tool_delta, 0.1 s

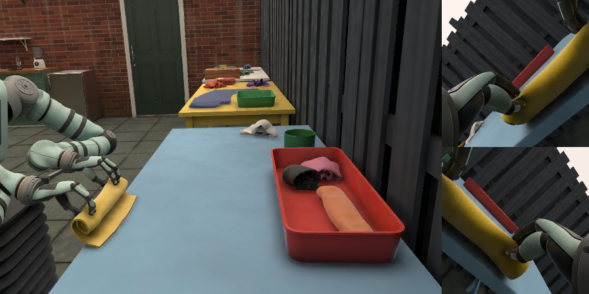R -319 363 731, 61 79 -3, 79 -61 -4, 8, tips 12 30 104, 17 49 105, 3 51 105. L -313 362 900, 61 79 -2, -79 61 4, 7, tips 14 -30 104, 18 -49 105, 4 -51 105. Base. Camera 425, -1 29 96, 100 4 0

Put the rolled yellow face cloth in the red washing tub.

R501537486501500500492t502509497i500494497m500496498 L500463487499500500493t500490497i499507497m500503499
